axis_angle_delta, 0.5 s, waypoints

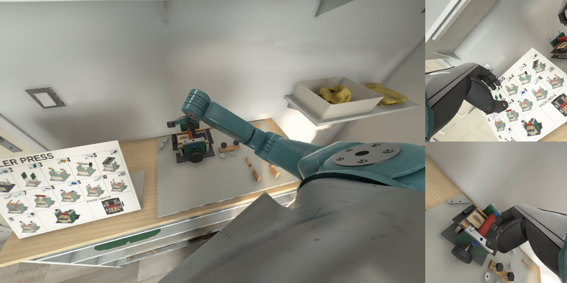R 513 -243 1081, 0 -2 -100, 94 -33 1, 26, tips 15 26 124, 24 67 125, 6 68 125. L 450 294 1184, 43 -20 -88, -80 37 -47, 40, tips 15 -19 124, 24 -75 125, 6 -74 125. Base. Head -36 47. Camera 94 -47 1503, 55 -40 -73, -59 -81 0

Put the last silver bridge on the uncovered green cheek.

right position: -5.5 0.0 -0.3; gripper: 2.6; thumb: 0.0 0.0 0.0; index: 0.0 -0.1 0.0; middle: 0.0 0.0 0.0
left position: 0.0 0.0 0.0; gripper: 4.0; thumb: 0.0 0.0 0.0; index: 0.0 0.1 0.0; middle: 0.0 0.0 0.0
base: 0.0 0.0 0.0
